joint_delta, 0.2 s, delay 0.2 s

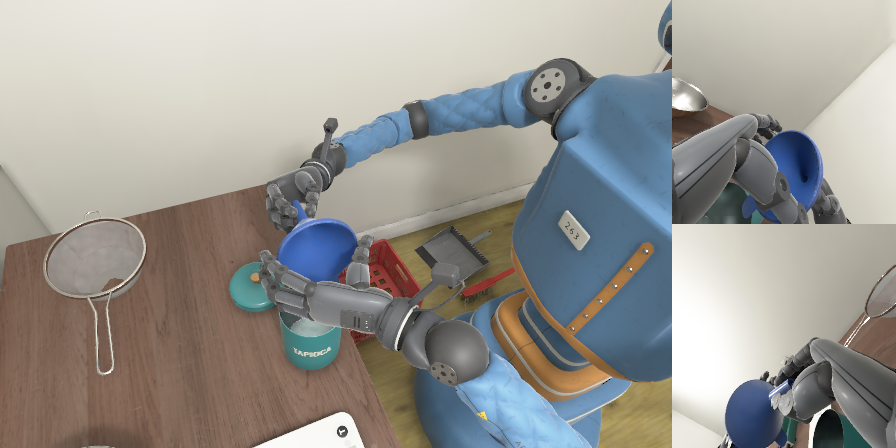R joints 41 49 -30 99 148 -19 11, 622 -197 1011, 8 96 25, 100 -8 0, 8, tips 17 32 123, 24 57 125, 6 55 124, -13 50 121. L joints 73 19 -58 94 51 -29 95, 627 -103 1031, -6 -98 -17, -100 6 -1, 96, tips 17 27 115, 30 -117 116, 6 -119 118, -19 -118 114. Torso joints 242. Camera 749 224 1491, -27 -60 -76, -93 37 4

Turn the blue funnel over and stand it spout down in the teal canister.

R500500500500500500500492t503513496i499489496m500498499r500500500 L499497501499496498502500t500494502i499507505m500509505r501510505
